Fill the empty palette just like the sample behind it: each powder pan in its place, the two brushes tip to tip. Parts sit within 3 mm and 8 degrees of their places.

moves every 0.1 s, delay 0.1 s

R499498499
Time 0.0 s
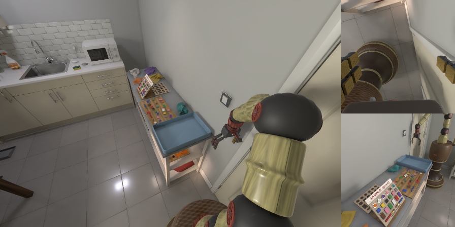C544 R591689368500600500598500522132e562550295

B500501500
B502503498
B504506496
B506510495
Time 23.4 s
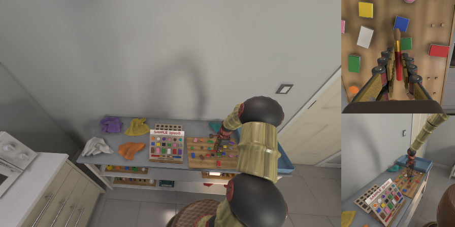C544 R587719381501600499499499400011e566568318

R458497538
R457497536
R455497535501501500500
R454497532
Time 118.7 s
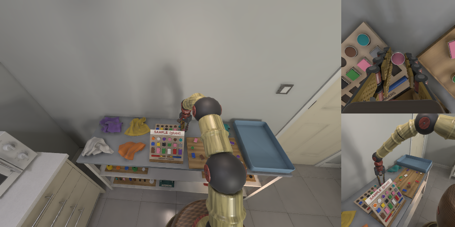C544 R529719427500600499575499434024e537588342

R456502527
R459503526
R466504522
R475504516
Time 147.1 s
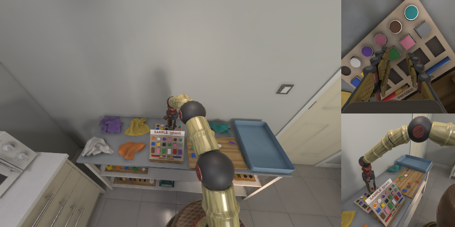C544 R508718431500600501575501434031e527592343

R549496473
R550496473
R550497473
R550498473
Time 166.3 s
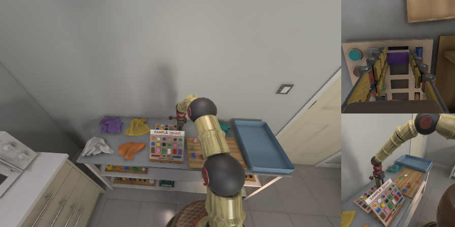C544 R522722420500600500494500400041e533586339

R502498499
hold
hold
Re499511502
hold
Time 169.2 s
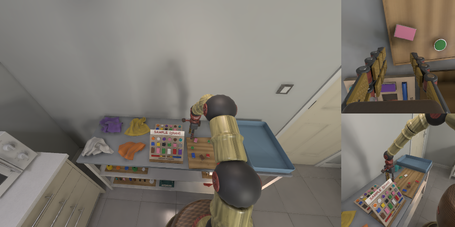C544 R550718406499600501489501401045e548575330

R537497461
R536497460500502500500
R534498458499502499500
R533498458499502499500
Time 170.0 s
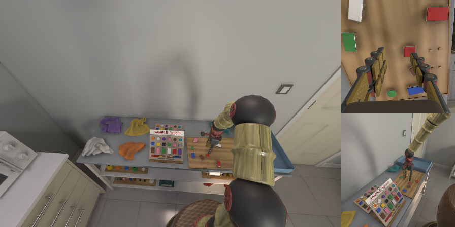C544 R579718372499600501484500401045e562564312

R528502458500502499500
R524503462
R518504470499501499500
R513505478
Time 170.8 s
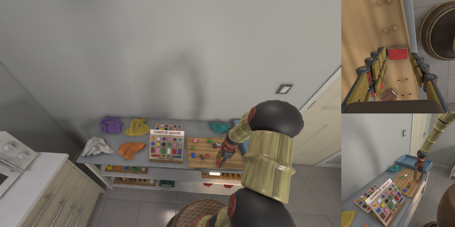C544 R591720354500600500482500402045e568562304

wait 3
R499498499
hold
hold
R499503499500501500505
R499508499500502500500
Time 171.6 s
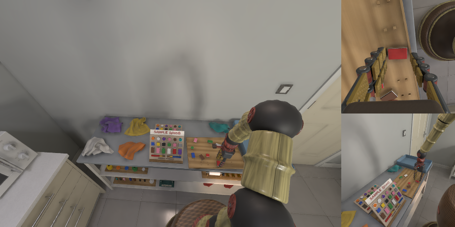C544 R591721354500600500481500402045e569562305

R499511499
R499510499
R499509499
R499508499
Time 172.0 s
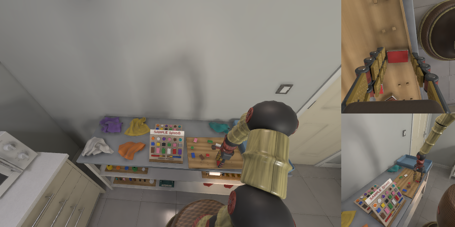C544 R590726354500600500480500402050e570565308

R499505499
hold
hold
hold
R500498498501500500486
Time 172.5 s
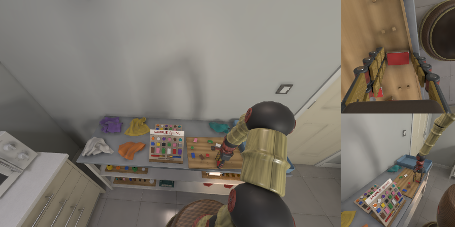C544 R590728354500600500480500402050e570566309

hold
R499498499500500500500
hold
hold
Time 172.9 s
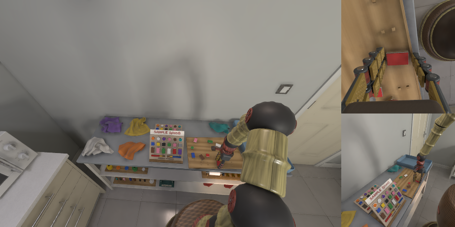C544 R590727354500600500480500402050e570566309

hold
hold
hold
R500493499500500500494
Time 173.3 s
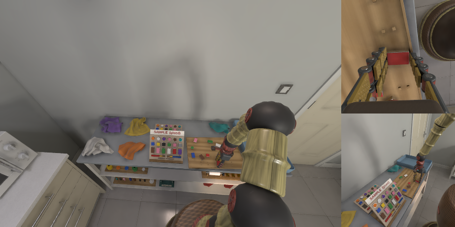C544 R590727354500600500480500402041e570566309

R499483499
R495478505
R487483516500499500500
R478490530
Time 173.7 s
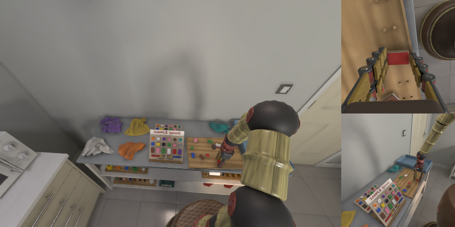C544 R589721356500600500480500402041e567563307

R471493541500498500500
R467493546
R465494546501498501500
R464495545501497501500
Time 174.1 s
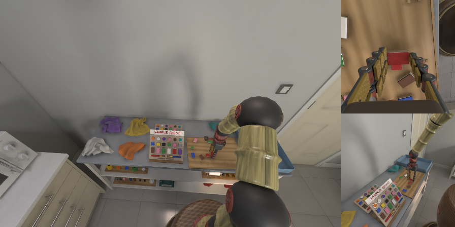C544 R579719371501600499482499402041e562565313

R463496544
R462496544501498500500
R462497543501498500500
R461498542501498501500
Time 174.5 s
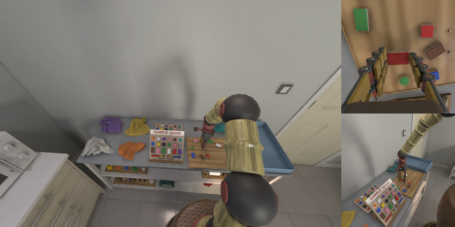C544 R564718390501600499486499401041e554569322

R459499540501498501500
R457499538501498501500
R455500537501498501500
R453501533501498501500
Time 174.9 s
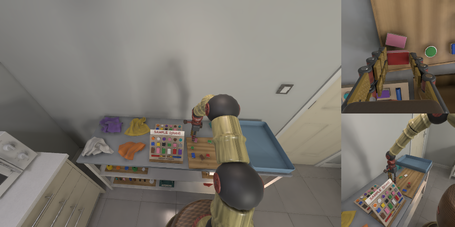C544 R545718409500600499489499401041e543579333

R451502529501498500500
R450502522501498500500
R451503513501498501500
R457503505501498501500
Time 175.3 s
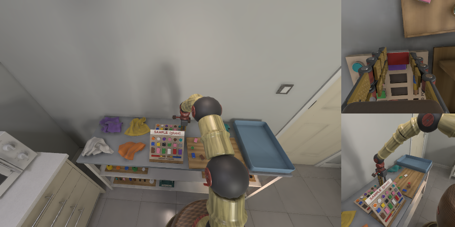C544 R527720420501600499492499400041e535585338

R468504499
R481503496
R493501497
hold
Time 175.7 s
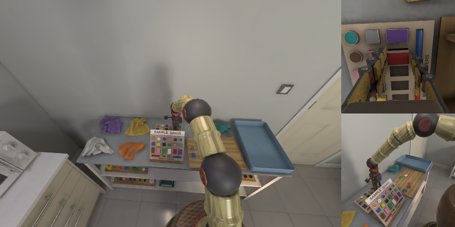C544 R512722421501600500494500400041e528587339

hold
hold
hold
R502498500
hold
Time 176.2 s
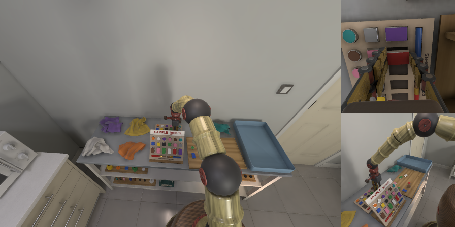C544 R512722421500600500493500400041e528588339

hold
hold
R501505499
R501510499500499500500
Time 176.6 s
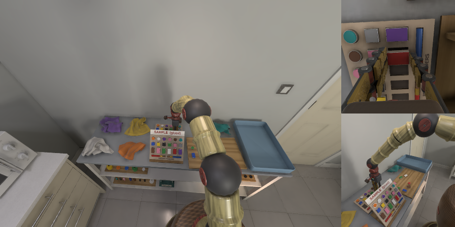C544 R512723421500600500493500400041e528588339

R501512498
R501508499501500500500
R501503499
hold
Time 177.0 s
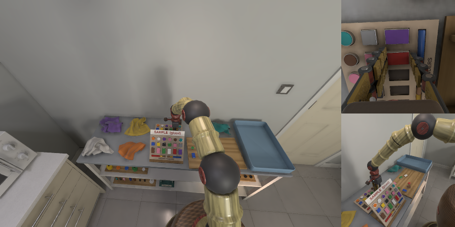C544 R512727421500600500494500400041e528590340

R501499499
hold
R501499499500500500510
R501499499500500500504
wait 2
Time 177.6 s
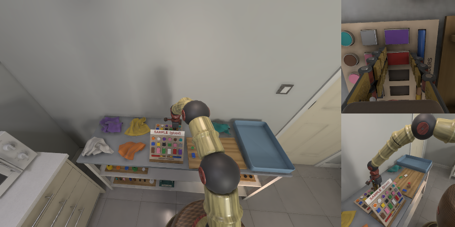C544 R512727421500600500494500400041e528591341

hold
hold
hold
R501488499
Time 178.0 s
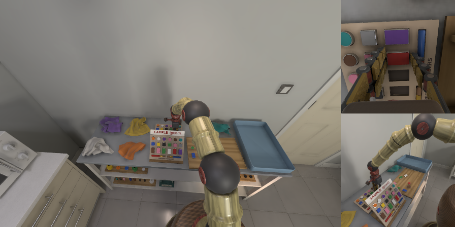C544 R512727421500600500494500400045e528591341

R503478498500498500500
R514477497500491500500
R529485493500483500500
R543490490500475501500
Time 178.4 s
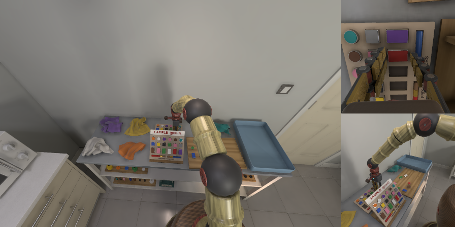C544 R516721420501600500503500400045e532585338

R552491489500469501500
R556493487500466500500
R556494486500465499500
R555495484500465499500
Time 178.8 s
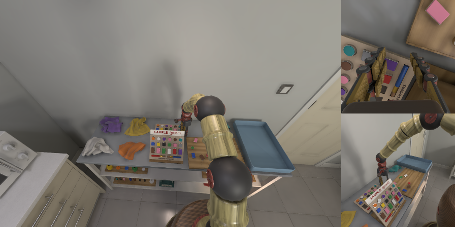C544 R537718415499600501546501411045e543579334

R554496484499465499500
R554497483499465499500
R554498482500467499500
R553498480500478499500
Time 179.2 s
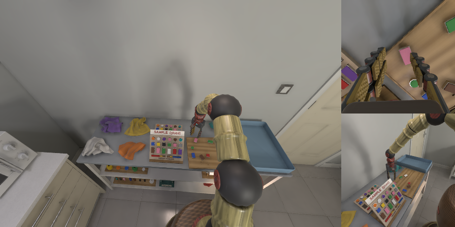C544 R560717409499600500583501445045e554576330

R553499479500490499500
R552500479
R551501479500499499500
R548502479
